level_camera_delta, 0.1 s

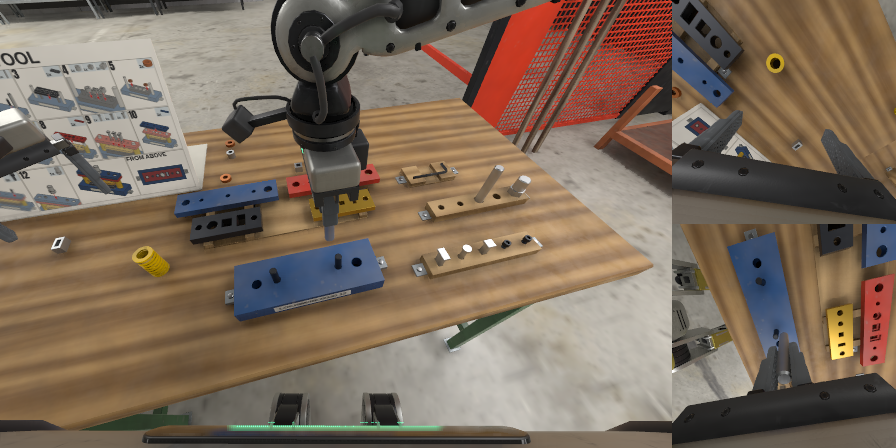R -11 265 230, 1 100 0, -23 0 97, 15. L -410 272 244, 0 100 0, -64 0 -77, 110. Base. Head 0 52. Camera 1283, 0 79 62, 100 0 0

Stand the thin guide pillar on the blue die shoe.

R450507479500500501485 L500500500500500500500 B500500500
